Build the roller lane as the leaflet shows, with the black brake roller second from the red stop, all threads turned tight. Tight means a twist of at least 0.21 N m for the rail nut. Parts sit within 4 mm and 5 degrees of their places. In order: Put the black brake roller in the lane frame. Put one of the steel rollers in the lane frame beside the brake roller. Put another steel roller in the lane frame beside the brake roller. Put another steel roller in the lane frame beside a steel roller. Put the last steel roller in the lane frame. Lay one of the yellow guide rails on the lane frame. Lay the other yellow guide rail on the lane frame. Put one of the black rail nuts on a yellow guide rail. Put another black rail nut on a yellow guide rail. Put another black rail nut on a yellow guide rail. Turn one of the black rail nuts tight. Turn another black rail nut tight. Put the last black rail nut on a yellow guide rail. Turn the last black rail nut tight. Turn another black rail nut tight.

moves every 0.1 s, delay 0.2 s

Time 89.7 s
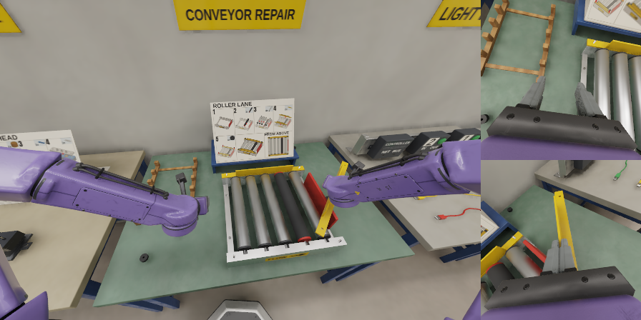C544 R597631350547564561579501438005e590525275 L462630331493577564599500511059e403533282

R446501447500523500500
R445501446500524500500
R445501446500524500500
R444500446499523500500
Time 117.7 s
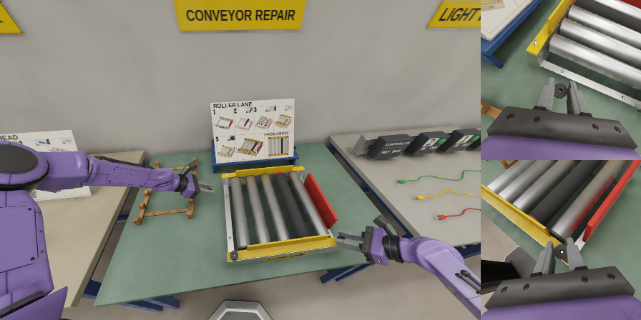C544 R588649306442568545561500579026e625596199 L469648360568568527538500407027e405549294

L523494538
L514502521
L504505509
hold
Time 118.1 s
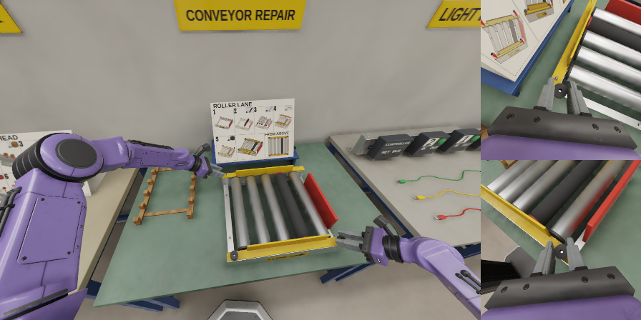C544 R588649306442568545561500579026e624596199 L480643379568568527537500407027e421553303

hold
L500500500
hold
hold
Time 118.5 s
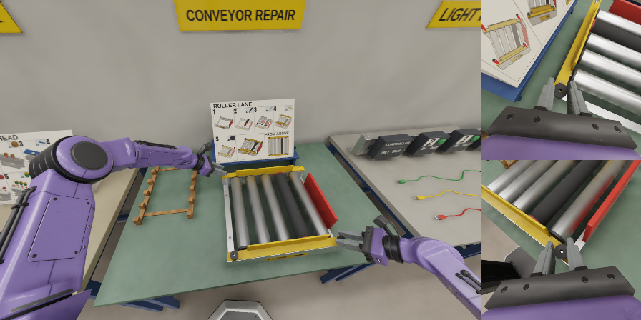C544 R588649306442568545561500579026e625596199 L481644381568568528538500408027e422555304

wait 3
L501500501
L503500502
L505501502
L506501503
L506501503
L507500503
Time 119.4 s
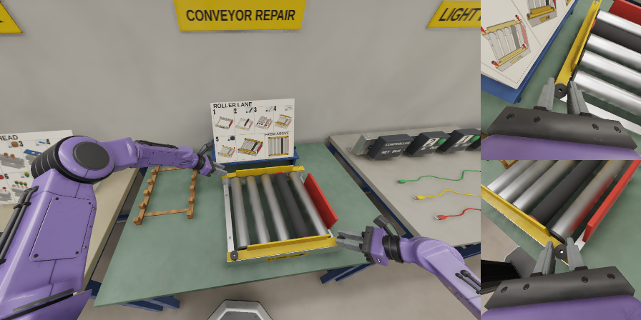C544 R588649306442568545561500579026e625596199 L482644382568568528538500407027e423555304

L507500503
L507501503
L506502503
L506503502
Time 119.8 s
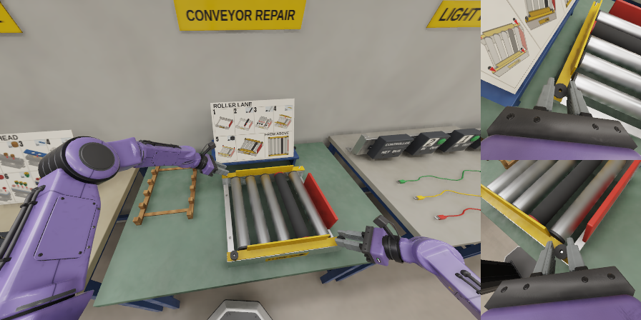C544 R588649306442568545561500579026e625596199 L484645383568568528538500408027e425556305

L505503502
L504505502
L502506501
L501507500
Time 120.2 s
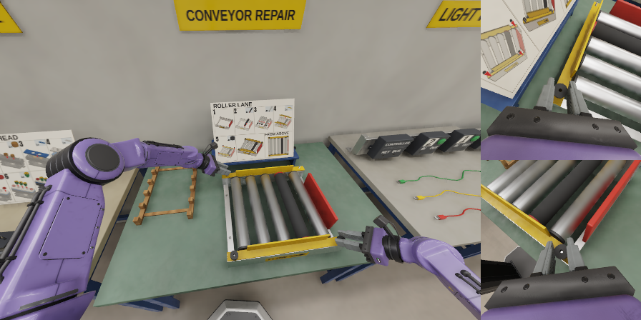C544 R588649306442568545561500579026e625596199 L486646384568568528538500408027e426557306

L500506500
L500506500
L500506500
hold
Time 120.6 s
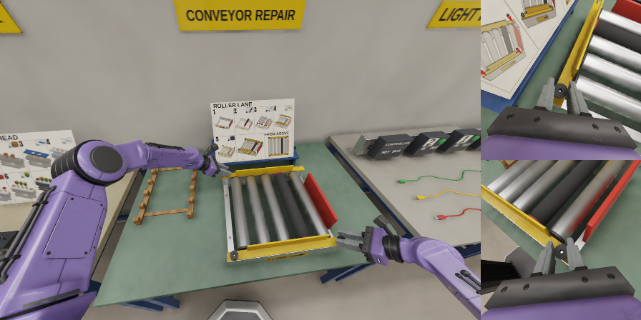C544 R588649306442568545561500579026e625596199 L486648384568568528538500408027e427559306

hold
hold
R500500501500500500500 L500500501
hold
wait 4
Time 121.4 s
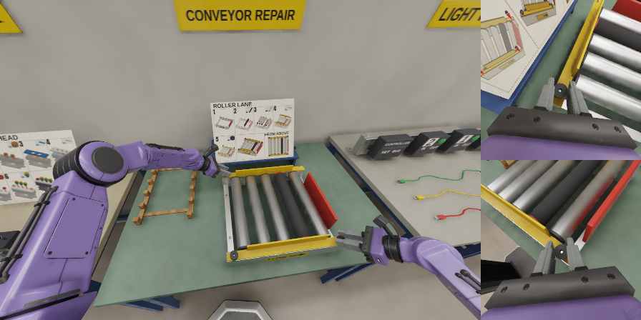C544 R588649306442568545561500579026e625596199 L486649384568568528538500408027e427559306

hold
hold
R500500500500500500512 L500500500500500500511
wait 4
Le492505500
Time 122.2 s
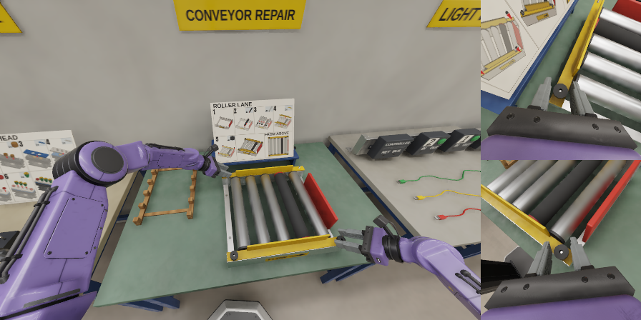C544 R588649306442568545561500579038e624596199 L486649384568568528538500408038e427559306

Le485509499
Le480514499
Le481515499
Le481516498
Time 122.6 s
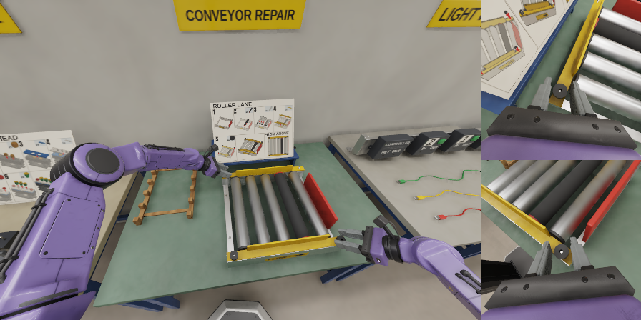C544 R588649306442568545561500579038e624596199 L486649384568568528538500407038e424561306

R500500500 Le482517498
L500500500e483517497
Le486515497
R500493500500499499500 L499493500e489507497
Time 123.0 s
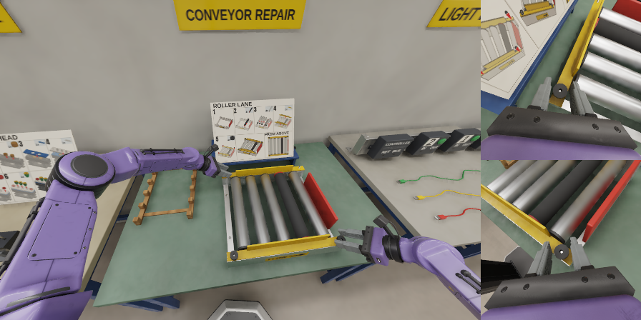C544 R588649306442568545561500579038e624596199 L486649384568568528538500407038e417566305

R500484499499497498500 L499485498500501500500e492495496
R499481497498486495500 L503481478499510505500e494481495
R498484495497472491500 L506484454498520511500
R499491495497461487500 L509490434498529516500
